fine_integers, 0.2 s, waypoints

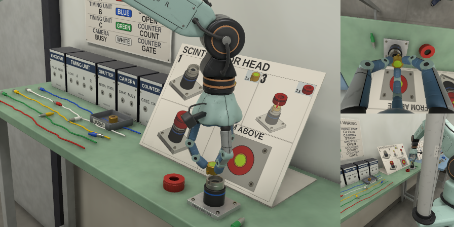R 626 6 96, 2 1 -100, -27 96 0, 22, tips 0 -19 146, 17 10 146, -16 9 146. Base. Camera 475 -751 460, 7 94 -33, 100 -7 4
62628,579,9564,-4328,30907,36,2205,0,-1897,14633,1735,1021,14598,-1562,888,14637,0,0,0

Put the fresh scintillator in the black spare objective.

63055,-40,8950,-4537,31077,53,705,0,-654,14084,209,116,13836,-5,-38,13791,-31,3,0
